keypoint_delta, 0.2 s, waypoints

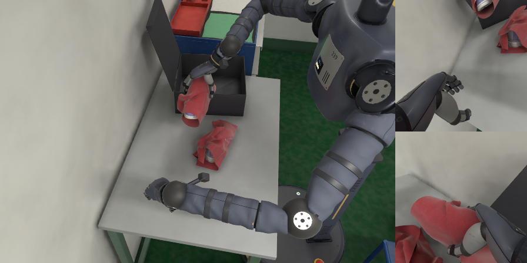R 8 842 969, -2 98 -21, -99 0 11, 73, tips 19 2 125, 20 91 125, 4 88 125, -13 87 122, -28 96 107. L -101 932 550, 0 100 1, 56 0 -83, 51, tips 15 -14 124, 21 -80 125, 4 -79 125, -12 -79 122, -27 -82 109. Base. Camera 1055, 0 74 68, 100 0 0

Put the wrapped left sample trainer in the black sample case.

R502499561483500498512500506t497523499i501490501m500498500r500497500l501499501 L502499499495502505500500498t500500500i500500500m500500500r500500500l500500500 B500500500
